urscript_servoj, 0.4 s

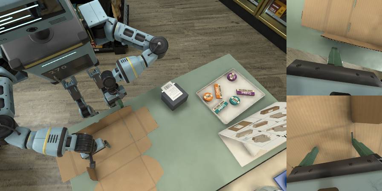R joints 116 12 -113 74 -84 67 -120, 559 -59 795, 0 0 -100, 2 -100 0, 110. L joints 102 46 -100 137 -132 86 -83, 385 167 826, 34 1 -94, 3 -100 0, 0. Torso joints 403. Base. Camera 833 140 1703, -44 17 -88, 48 88 -7
servoj([2.0266, 0.2055, -1.9744, 1.2856, -1.4690, 1.1762, -2.1022]) # right
rq_move(0) # right
servoj([1.7845, 0.8012, -1.7467, 2.3988, -2.3090, 1.5044, -1.4481]) # left
rq_move(255) # left
set_torso([0.403])
set_base([0.000, 0.000, 0.0000])

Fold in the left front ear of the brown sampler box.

servoj([2.0109, 0.2012, -1.9807, 1.2725, -1.4764, 1.1605, -2.1080]) # right
servoj([1.8403, 0.8425, -1.7537, 2.3018, -2.2531, 1.4118, -1.5642]) # left
set_torso([0.401])
